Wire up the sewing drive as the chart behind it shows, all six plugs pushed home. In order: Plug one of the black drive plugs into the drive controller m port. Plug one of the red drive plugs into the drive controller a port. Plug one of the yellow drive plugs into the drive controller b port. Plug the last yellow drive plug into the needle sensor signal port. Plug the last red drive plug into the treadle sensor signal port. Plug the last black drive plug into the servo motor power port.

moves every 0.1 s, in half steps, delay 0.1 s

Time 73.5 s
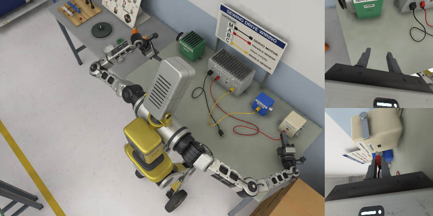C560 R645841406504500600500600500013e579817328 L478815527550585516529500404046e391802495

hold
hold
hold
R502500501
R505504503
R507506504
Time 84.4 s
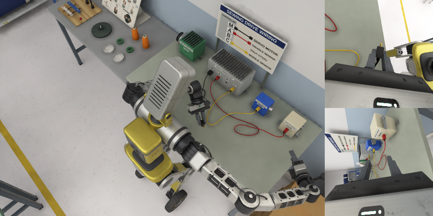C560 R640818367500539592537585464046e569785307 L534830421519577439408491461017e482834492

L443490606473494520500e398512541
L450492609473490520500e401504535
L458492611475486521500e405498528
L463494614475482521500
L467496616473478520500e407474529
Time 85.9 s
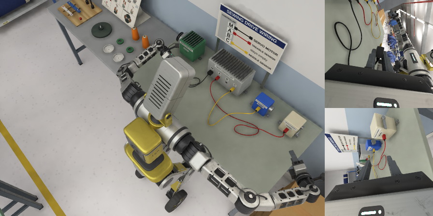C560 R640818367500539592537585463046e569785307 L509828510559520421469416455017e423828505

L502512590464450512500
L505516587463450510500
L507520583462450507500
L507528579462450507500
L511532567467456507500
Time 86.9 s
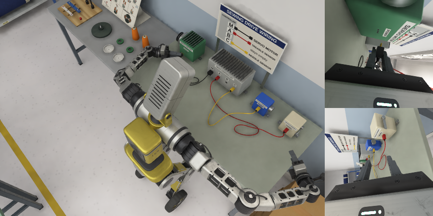C560 R640818367500539592537585463046e569785307 L513840549598499478499400500017e420834500

L506502506
hold
hold
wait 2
L502500501499500502500
L504504505
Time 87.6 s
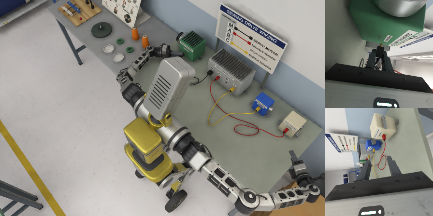C560 R640818367500539592537585463046e569785307 L515841550598499479499400500017e423834501

L505506507
L508508507
L508506507502500501500
L508504507
L508504507
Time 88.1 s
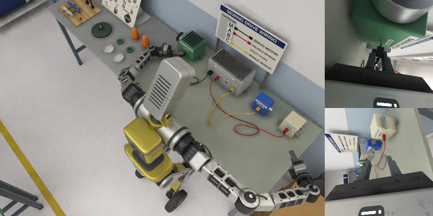C560 R640818367500539592537585463046e569785307 L517843552598500479500400500017e426834502

L508502507
L507500508
L507500508
L509500509
L510500510
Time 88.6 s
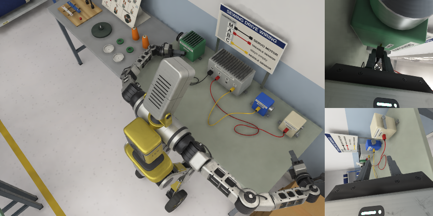C560 R640818367500539592537585463046e569785307 L518843554598500478500400500017e429834503

L512500511500498500500
L514500512
L516500513
R502502501 L519500515
L517500514
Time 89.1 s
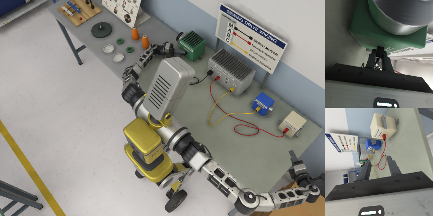C560 R640818367500539592537585464046e569785307 L520843555597500478500400500017e432833505

L502500501500498500500
hold
hold
hold
hold
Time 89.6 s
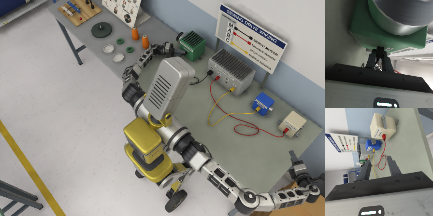C560 R640818367500539592537585463046e569785307 L520843555598500478500400500017e432833505

hold
L501500498500498500500
L499500497
hold
hold
L499500497500500500529
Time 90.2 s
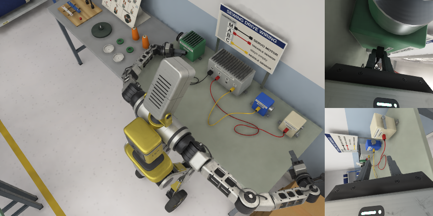C560 R640818367500539592537585463046e569785307 L520843555598500479500400500017e431833504

hold
hold
hold
L493500501
L480498503
L461490504502502501500
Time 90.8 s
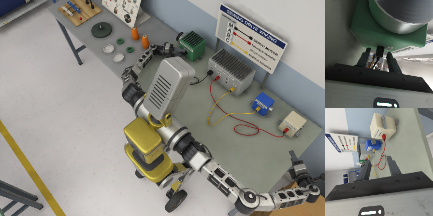C560 R640818367500539592537585463046e569785307 L519843555598500479500400500046e430833504

L442476503
L436450493512504504500
L444422470527510513500
L458416443538514518500
L470432418541516517500
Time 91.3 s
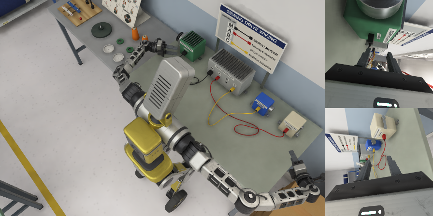C560 R640818367500539592537585463046e569785307 L505832553597507476505401490046e416826503

L476452405539518516500e422432480
L483466405536518517500e440450477
L488476416529514513500e459476475
L490484435520510509500
L492490457513506505500
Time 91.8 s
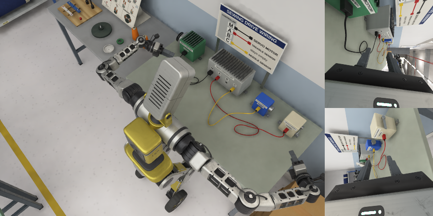C560 R640818367500539592537585463046e569785307 L500819529590532470517412456046e397811498

L495494472
L497496485
hold
hold
hold
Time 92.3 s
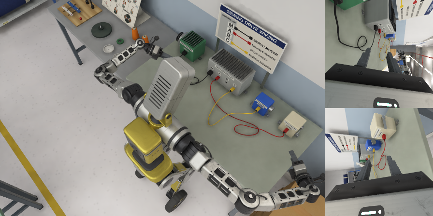C560 R640818367500539592537585463046e569785307 L498818522588536469518415450046e395813495

hold
hold
hold
hold
hold
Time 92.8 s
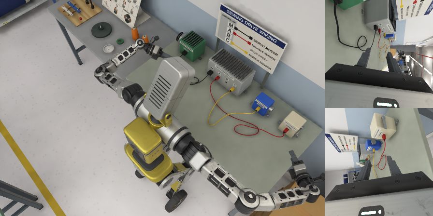C560 R640818367500539592537585463046e569785307 L498818522588536469517415450046e395813495

hold
hold
hold
hold
hold
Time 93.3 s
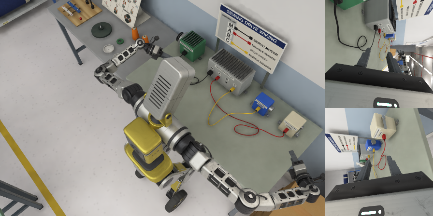C560 R640818367500539592537585463046e569785307 L498818522588536469517415450046e395813495

done
